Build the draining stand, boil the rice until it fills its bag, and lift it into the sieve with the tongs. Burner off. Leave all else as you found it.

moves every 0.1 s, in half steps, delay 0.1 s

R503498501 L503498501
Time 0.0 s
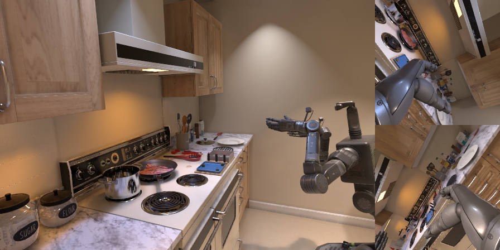C509 R695590677415489449448507585096t515488623i521606624m504606625r487607622l472604602e769665707 L634555605480483596598489519096t515512623i521394624m504394625r487393622l472396602e653627525

Rm500498500
Ri498500500m500481499r500489501l500498501
Ri496500500m500456485r500458494l502476507
Ri495500500m502445462r502437467l506446496
Rm502459456r503449447l507439468
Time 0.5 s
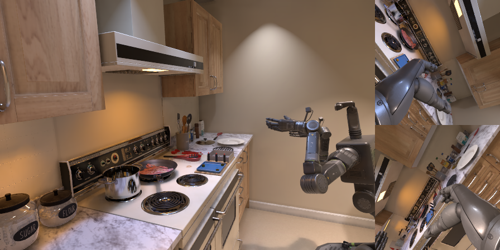C509 R695590677414490449448507585086t515488623i518605624m504573618r487577620l473589608e769664707 L634556605480483596598489519096t515512623i521394624m504394625r487393622l472396602e653627525

Ri498500500m502482469r502476456l505461455
Rr501496479l501489465
Rm500499493l500501483
Rr500500498
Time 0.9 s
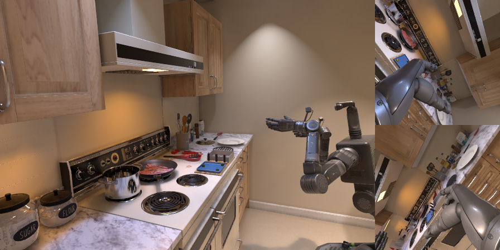C509 R695590677414490449448507585072t515488623i516605624m506544579r490539570l478539564e769664707 L634556605480483596598489519096t515512623i521394624m504394625r487393622l472396602e653627525

Rr500501496l501500497
R501494502504500502500
R499488503512502504500r500500498
R497480502521506508500r500500499
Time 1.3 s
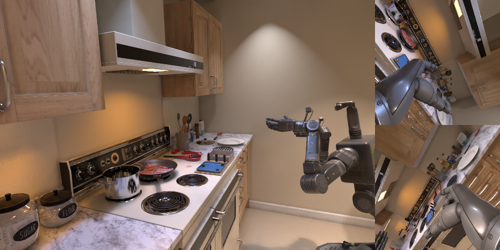C509 R694589677415490449448505586072t515488623i516605624m506543575r490540567l479539560e769664707 L634556605480483596598489519096t515512623i521394624m504394625r487393622l472396602e653627525

R495474503528508511500
R495468503536508513500
R493460504544512515500e497480514
R492454502554514519500e495476515
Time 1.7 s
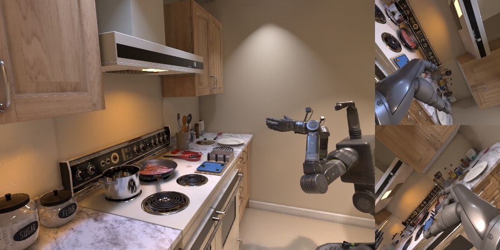C509 R693584678412494452454482587072t515488623i516605624m506543575r490540566l479539560e769661709 L634556605480483596598489519096t515512623i521394624m504394625r487393622l472396602e653627525

R491448501562518521500e494472518
R492446498572522522500e497468523
R493442497580528524500e498464524
R495442491587532527500e500460523
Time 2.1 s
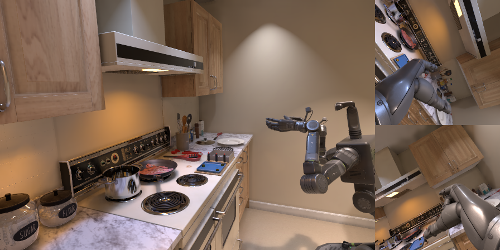C509 R690574678407501464471438573072t515488623i516605624m506543575r490540566l479539560e768655713 L634556605480483596598489519096t515512623i521394624m504394625r487393622l472396602e653627525

R496442486592538528500e501458525 L504496500
R496444481599542529500e501454525
R495446477608548531500e503452524
R496452474611552533500e507450524
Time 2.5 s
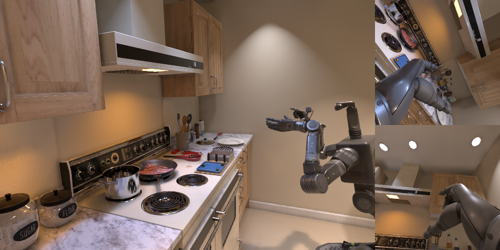C509 R688562676400497491501402518072t515488623i516605624m506543575r490540566l479539560e769646719 L634555605480483596598489519096t515512623i521394624m504394625r487393622l472396602e653627525

R496458467617556534500e509446523
R494466464621560537500e509446523
R492476460625562541500e511444522
R490490460628562542500e514442519
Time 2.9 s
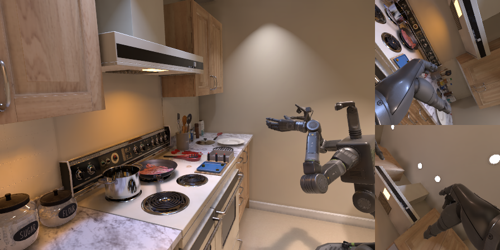C509 R687553670408466518515425435072t515488623i515606624m506543575r490540566l479539560e770635724 L634555605480483596598489519096t515512623i521394624m504394625r487393622l472396602e653627525

R488502461630562545500
R484516465631560547500
R479530473635556545500
R475542485636552544500e527436514
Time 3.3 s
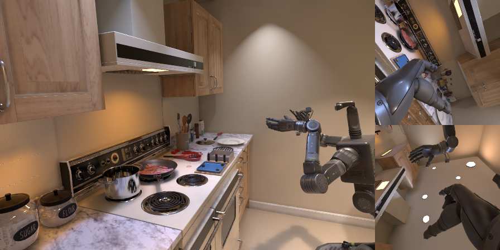C509 R684554662432427502486510402072t515488623i515606624m506543575r490540566l479539560e773624727 L634555605480483596598489519096t515512623i521394624m504394625r487393622l472396602e653627525

R472554500634546540500e527440509
R468566517635542537500e525440506
R467572534634536531500e526444505
R469574554629532524500e528446504
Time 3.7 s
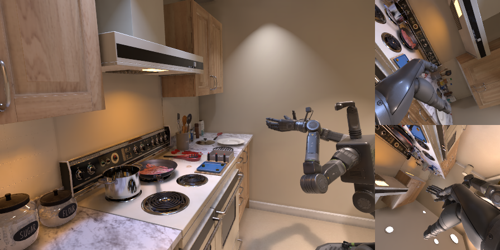C509 R678566661446433449447574458072t515488623i515606624m506543575r490540566l479539560e779612730 L634556605480483596598489519096t515512623i521394624m504394625r487393622l472396602e653627525

R476572573625526518500e529448501
R482568590620522509500
R490560600611520503500
R499554610605518495500
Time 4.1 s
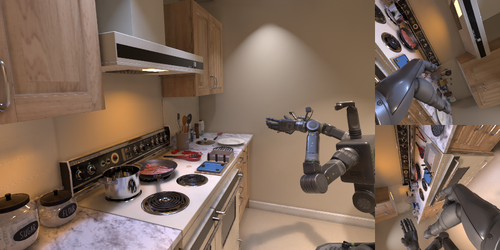C509 R672583675440487421437569537072t515488623i515606624m506543575r490540566l479539560e785602730 L634555605480483596598489519096t515512623i521394624m504394625r487393622l472396602e653627525

R507544612594516490500
R516534614585514486500
R520526607574512483500
R526518601566512481500
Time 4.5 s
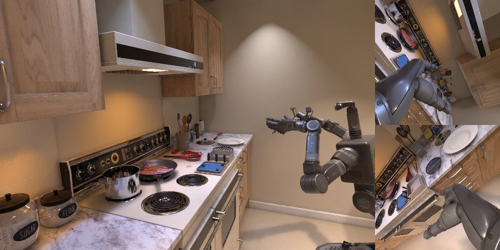C509 R673595700433540437447534578072t515488623i515606624m506543575r490540566l479539560e790595730 L634555605480483596598489519096t515512623i521394624m504394625r487393622l472396602e653627525

R529510590555510483500
R531506577546510484500
R529504564537508484500
R524500547526506489500
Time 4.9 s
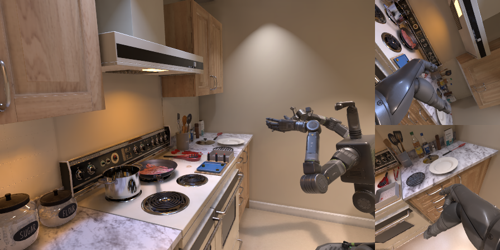C509 R679598719436568463456507589072t515488623i515606624m506543575r490540566l479539560e794590729 L634555605480483596598489519096t515512623i521394624m504394625r487393622l472396602e653627525

R516498530516504492500
R509498515509502495500
R505498504503502498500
R503498501
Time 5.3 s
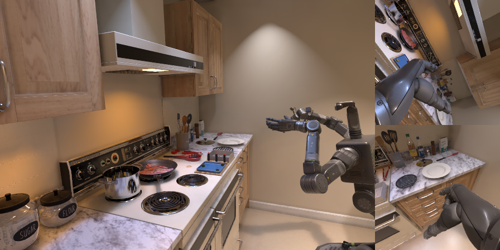C509 R681599725439575472458500591072t515488623i515606624m506543575r490540566l479539560e796589728 L634555605480483596598489519096t515512623i521394624m504394625r487393622l472396602e653627525

hold
hold
hold
hold
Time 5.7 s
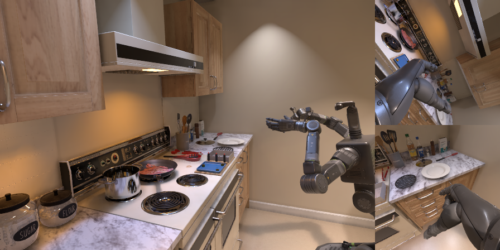C509 R681599725439575472459500591072t515488623i515606624m506543575r490540566l479539560e795589728 L634555605480483596598489519096t515512623i521394624m504394625r487393622l472396602e653627525

R503498498
R506496499
R506496499
hold
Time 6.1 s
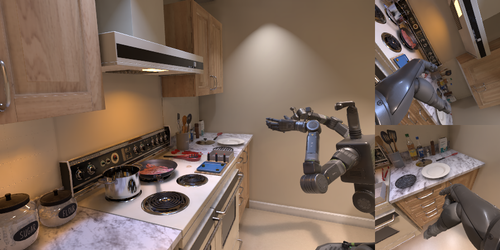C509 R682599725439575472459500591072t515488623i515606624m506543575r490540566l479539560e796589728 L634555605480483596598489519096t515512623i521394624m504394625r487393622l472396602e653627525

hold
hold
B503502502
B509507508
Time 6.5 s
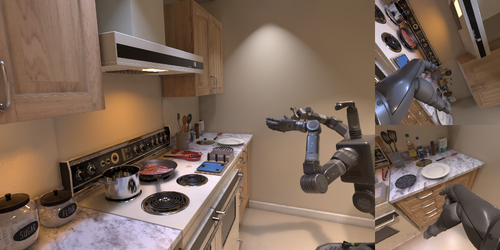C509 R682599725439574472459500591072t515488623i515606624m506543575r490540566l479539560e796589728 L634555605480483596598489519096t515512623i521394624m504394625r487393622l472396602e653627525

B518514515
B526521522
B533527528
B539532533
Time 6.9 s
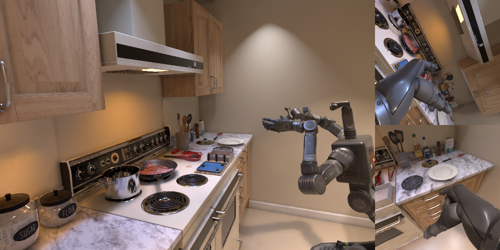C509 R665598722440574469454500589072t515488623i515606624m506543575r490540566l479539560e782589730 L624555600475483595597489524096t515512623i521394624m504394625r487393622l472396602e648627521

B544537537
B547540540
B549541542
B551543543
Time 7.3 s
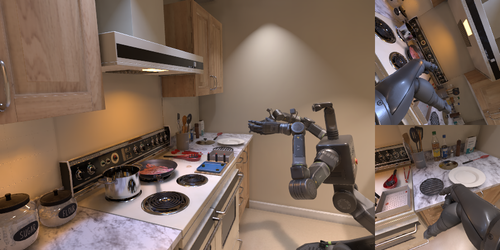C509 R625599711445574463444500583072t515488623i515606624m506543575r490540566l479539560e743589733 L598555585464483592593489535096t515512623i521394624m504394625r487393622l472396602e633627510

B550543543
B549542542
B546538539
B542535536
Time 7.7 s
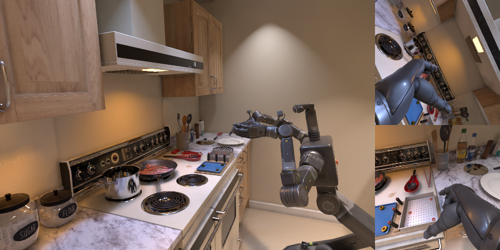C509 R583599693450575456434500575072t515488623i515606624m506543575r490540566l479539560e697589730 L573556564452483586588489547096t515512623i521394624m504394625r487393622l472396602e617627495

B537531532
B531526527
B524519520
B516512513
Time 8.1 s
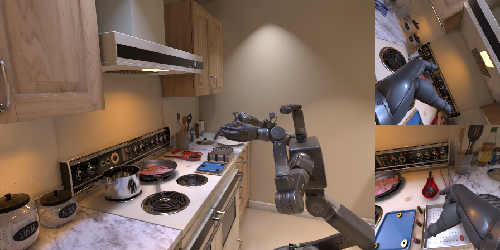C509 R555599677455575451427500568072t515488623i515606624m506543575r490540566l479539560e663589724 L557556548444483581583489554096t515512623i521394624m504394625r487393622l472396602e606627482

B507506506
hold
hold
hold
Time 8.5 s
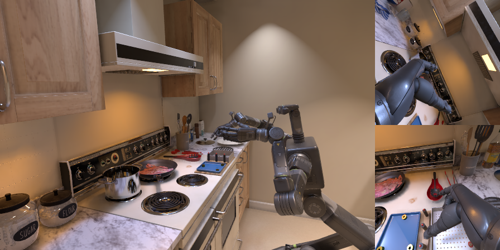C509 R551598674455574451426500567072t515488623i515606624m506543575r490540566l479539560e655589722 L555555545443483580582489556096t515512623i521394624m504394625r487393622l472396602e604626479

hold
hold
hold
hold
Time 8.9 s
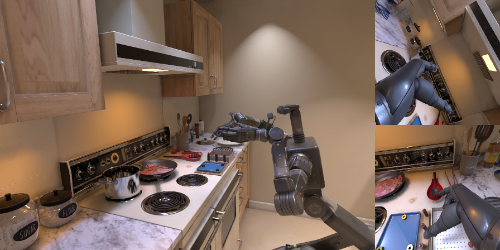C509 R551599674455575451426500567072t515488623i515606624m506543575r490540566l479539560e654589722 L554556545443483580582489556096t515512623i521394624m504394625r487393622l472396602e604627479

hold
R497504499502502499500t500504501i500497501
R490510495502504499500t500509501i500491501 L501498502
R486516492501506497500t500511501i500489501
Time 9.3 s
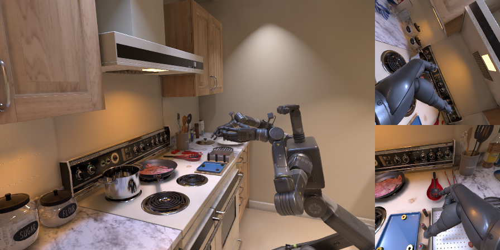C509 R550599674455575451427500568069t515490624i516604624m506543575r490540566l479539560e654589722 L555555545443483580582489556096t515512623i521394624m504394625r487393622l472396602e604627479

R486514492502506496500t500513500i500488500
R487512494503506498500t500512500i500487500
R489512493503506498500t500513500i500487500
R489516493t500514500i500487500
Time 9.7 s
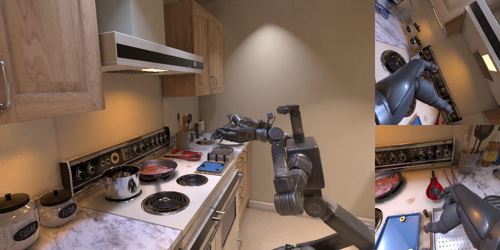C509 R547603672455577455429500571045t515506624i516587625m506543575r490540566l479539560e650588720 L554556545443483580582489556096t515512623i521394624m504394625r487393622l472396602e604627479

R487514494503504498500t500513500i500488500
R485514495503506498500t500510500i500489500
R487512494503506498500t500508500i500496500
R489514493502506499500t500501500i500496500
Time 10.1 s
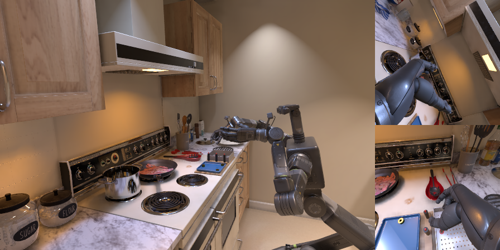C509 R543606671455579458432500573023t515520624i516572625m506543575r490540566l479539560e646588717 L554556545443483580582489556096t515512623i521394624m504394625r487393622l472396602e604627479

R488514491501506497500t500502500i499497500
R486514492502506496500t500504499i500495499m500500499
R487514494503506498500t501520495i502481495m500500497r500501498l500500498
R487514494503506498500t500502500i500498500m500501500r500501500l500500499
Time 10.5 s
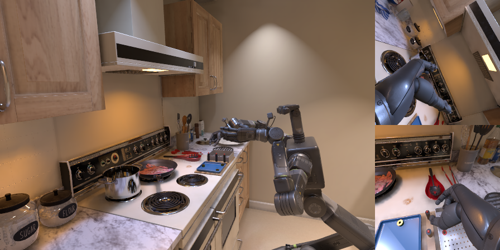C509 R540610669455580461435500576016t515525624i516568625m506543574r490540566l479539560e642588715 L554556545443483580582489556096t515512623i521394624m504394625r487393622l472396602e604627479

R487514494502506499500t501511497i501489497m500500499r500500498l500500498
R487514494501506497500t499491502i498510502m500500502r500500501l500500501
R490512495502504496500i499508502
R495506496502502499500
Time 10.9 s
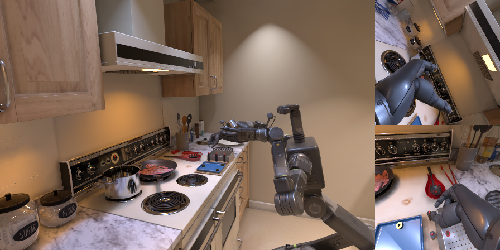C509 R537613668455582464438500579007t515531623i516563624m506543574r490540565l479539559e638588712 L554556545443483580582489556096t515512623i521394624m504394625r487393622l472396602e604627479

R500500500t500496501
hold
hold
hold
